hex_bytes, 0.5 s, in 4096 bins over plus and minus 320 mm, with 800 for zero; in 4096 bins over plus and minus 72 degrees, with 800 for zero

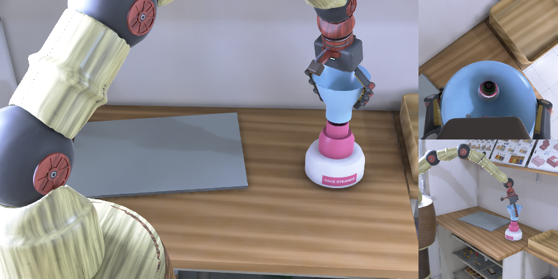R 267 817 1285, 16 97 20, 76 1 -65, 110. Base. Camera 1013, -3 58 82, 100 5 0

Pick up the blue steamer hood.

7CA7FB8D18027E5801393800800800
